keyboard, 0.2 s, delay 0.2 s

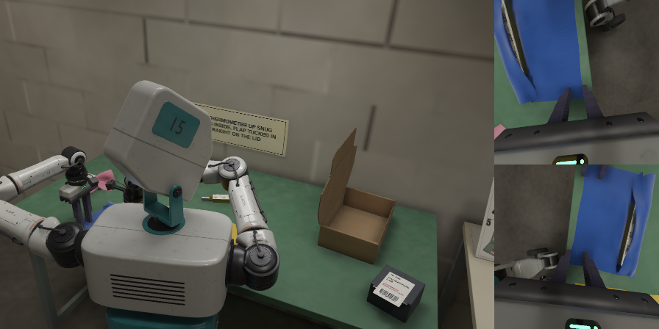R -354 885 1098, -19 98 8, 40 0 92, 29. L -534 887 1186, 0 100 0, -40 0 -92, 29. Camera 901, 2 47 88, 100 -5 0

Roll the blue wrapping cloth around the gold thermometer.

R> x3 L> x1
